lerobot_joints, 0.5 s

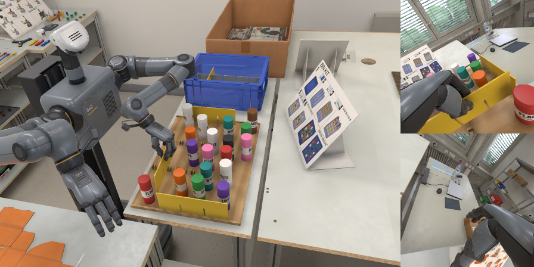R joints 77 119 -58 96 -86 78 -149, 482 -478 1228, -1 1 -100, 87 -49 -1, 96, tips 17 -13 122, 29 106 123, 6 107 125, -18 107 121. L joints 82 41 -78 136 45 -96 121, 431 -78 1038, 8 -20 -98, -99 -11 -5, 0, tips 17 -39 123, 24 -54 124, 6 -53 124, -13 -40 61. Torso joints 652. Camera 957 -864 1895, -33 70 -63, 93 36 -8
{"right_j1.pos": 77.3, "right_j2.pos": 118.7, "right_j3.pos": -57.8, "right_j4.pos": 96.3, "right_j5.pos": -85.5, "right_j6.pos": 77.9, "right_j7.pos": -149.4, "right_grip.pos": 100, "right_thumb_x.pos": 16.9, "right_thumb_y.pos": -12.7, "right_thumb_z.pos": 121.9, "right_index_x.pos": 29.1, "right_index_y.pos": 106.0, "right_index_z.pos": 123.5, "right_middle_x.pos": 5.6, "right_middle_y.pos": 107.0, "right_middle_z.pos": 124.6, "right_ring_x.pos": -18.0, "right_ring_y.pos": 106.8, "right_ring_z.pos": 121.1, "left_j1.pos": 82.2, "left_j2.pos": 40.8, "left_j3.pos": -77.7, "left_j4.pos": 136.1, "left_j5.pos": 44.8, "left_j6.pos": -95.6, "left_j7.pos": 121.3, "left_grip.pos": 0, "left_thumb_x.pos": 16.8, "left_thumb_y.pos": -39.3, "left_thumb_z.pos": 122.7, "left_index_x.pos": 24.1, "left_index_y.pos": -54.2, "left_index_z.pos": 124.4, "left_middle_x.pos": 5.6, "left_middle_y.pos": -53.3, "left_middle_z.pos": 124.1, "left_ring_x.pos": -13.2, "left_ring_y.pos": -40.3, "left_ring_z.pos": 61.0, "t1.pos": 651.8}

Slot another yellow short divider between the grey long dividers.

{"right_j1.pos": 77.3, "right_j2.pos": 118.8, "right_j3.pos": -57.8, "right_j4.pos": 96.5, "right_j5.pos": -85.6, "right_j6.pos": 77.8, "right_j7.pos": -149.2, "right_grip.pos": 100, "right_thumb_x.pos": 16.8, "right_thumb_y.pos": -12.7, "right_thumb_z.pos": 121.9, "right_index_x.pos": 29.1, "right_index_y.pos": 105.9, "right_index_z.pos": 123.5, "right_middle_x.pos": 5.6, "right_middle_y.pos": 107.0, "right_middle_z.pos": 124.6, "right_ring_x.pos": -18.0, "right_ring_y.pos": 106.8, "right_ring_z.pos": 121.1, "left_j1.pos": 85.2, "left_j2.pos": 52.9, "left_j3.pos": -56.9, "left_j4.pos": 137.2, "left_j5.pos": 64.8, "left_j6.pos": -96.8, "left_j7.pos": 107.0, "left_grip.pos": 0, "left_thumb_x.pos": 19.9, "left_thumb_y.pos": -62.3, "left_thumb_z.pos": 112.6, "left_index_x.pos": 23.1, "left_index_y.pos": -41.1, "left_index_z.pos": 118.9, "left_middle_x.pos": 5.6, "left_middle_y.pos": -42.0, "left_middle_z.pos": 117.8, "left_ring_x.pos": -13.2, "left_ring_y.pos": -41.3, "left_ring_z.pos": 57.6, "t1.pos": 652.3}
